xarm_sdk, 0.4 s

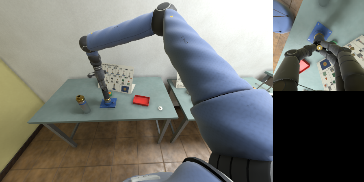R 804 75 208, 0 -1 -100, 96 28 -1, 11, tips 0 -18 177, 15 16 178, -15 15 178. Base. Head -16 41. Camera 138 -26 707, 72 -21 -66, -28 -96 0
arm.set_servo_cartesian([804.0, 75.2, 208.3, -179.7, 0.4, 106.0])
arm.set_gripper_position(62)
arm.move_thumb(0.0, -18.2, 176.8)
arm.move_index(15.2, 15.8, 177.9)
arm.move_middle(-15.2, 14.9, 178.2)
base.move(0.0, 0.0, 0.0)
head.move(-16.1, 41.0)

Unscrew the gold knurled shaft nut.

arm.set_servo_cartesian([804.4, 74.8, 207.9, -179.7, 0.3, 106.2])
arm.set_gripper_position(1)
arm.move_thumb(0.0, -11.1, 174.1)
arm.move_index(15.2, 10.4, 176.2)
arm.move_middle(-15.2, 8.4, 176.4)
head.move(-15.9, 41.1)
